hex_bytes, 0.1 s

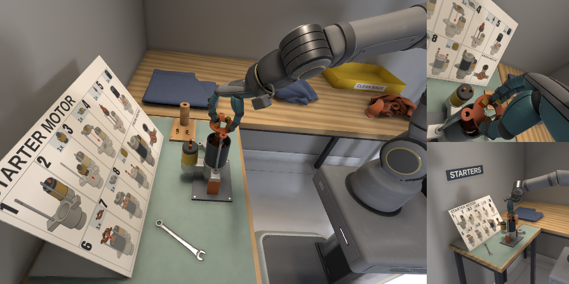R 57 299 396, -4 100 -1, -76 -2 65, 38, tips 12 14 105, 20 61 105, 5 69 105. Base. Camera 516, 8 68 73, 99 -12 0

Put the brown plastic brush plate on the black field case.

8007FF8267FC81C801B58800800800800800800800800800800800800
